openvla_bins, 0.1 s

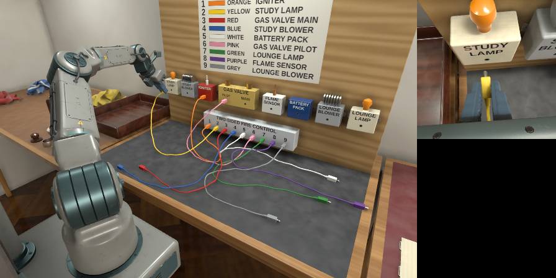R -210 -228 1189, 37 49 79, 82 23 -53, 12. Base. Camera 528, -3 -89 -46

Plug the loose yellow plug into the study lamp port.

132 127 131 128 128 128 0 128 128 128
